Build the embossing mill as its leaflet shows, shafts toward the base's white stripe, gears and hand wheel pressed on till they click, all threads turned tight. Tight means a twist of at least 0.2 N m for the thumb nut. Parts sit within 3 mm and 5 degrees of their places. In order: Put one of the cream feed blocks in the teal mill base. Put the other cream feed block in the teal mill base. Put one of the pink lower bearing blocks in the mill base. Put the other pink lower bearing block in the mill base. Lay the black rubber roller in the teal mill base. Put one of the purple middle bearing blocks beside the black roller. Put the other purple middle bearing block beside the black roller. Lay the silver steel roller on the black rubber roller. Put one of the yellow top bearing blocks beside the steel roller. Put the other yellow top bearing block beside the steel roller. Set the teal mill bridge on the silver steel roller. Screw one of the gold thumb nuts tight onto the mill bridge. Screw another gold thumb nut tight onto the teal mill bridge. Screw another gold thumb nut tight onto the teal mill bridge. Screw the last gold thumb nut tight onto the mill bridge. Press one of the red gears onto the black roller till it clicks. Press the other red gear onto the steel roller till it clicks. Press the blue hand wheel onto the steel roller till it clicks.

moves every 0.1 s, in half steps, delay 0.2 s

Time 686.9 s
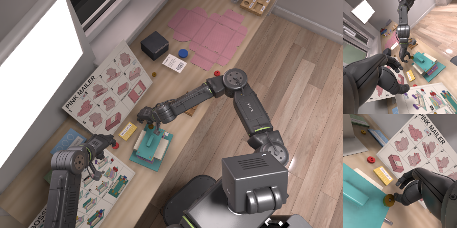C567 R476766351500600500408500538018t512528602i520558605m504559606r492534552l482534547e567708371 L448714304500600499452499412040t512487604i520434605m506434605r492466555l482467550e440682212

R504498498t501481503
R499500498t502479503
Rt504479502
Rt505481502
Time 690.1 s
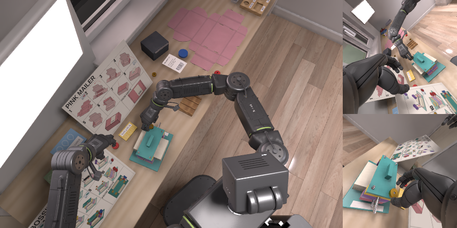C567 R482762346496600495435493425034t512516604i520562605m505563606r492534555l482533549e571715372 L448714304500600499452499412040t512487604i520434605m506434605r492466555l482467550e440681212

hold
R502498499
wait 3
R502508499502500499500
R503516501e493500499
R503522501
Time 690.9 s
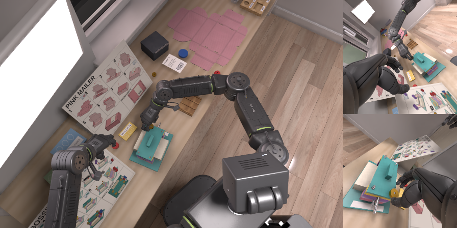C567 R482762346496600495435493424034t512516604i520562605m505563606r492534555l482533549e571715372 L448714304500600499452499412040t512487604i520434605m506434605r492466555l482467550e440681212

R503520501
hold
R504506498
hold
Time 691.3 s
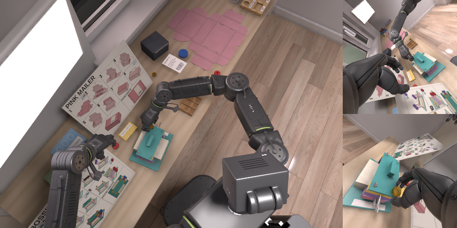C567 R482766347496600496435494424034t512516604i520562605m505563606r492534555l482533549e571716371 L448714304500600499452499412040t512487604i520434605m506434605r492466555l482467550e440682212

hold
hold
Rt500502500i500497500m500497500
Rt500504500i500495500m500494500
R502498499t500504500i500495500
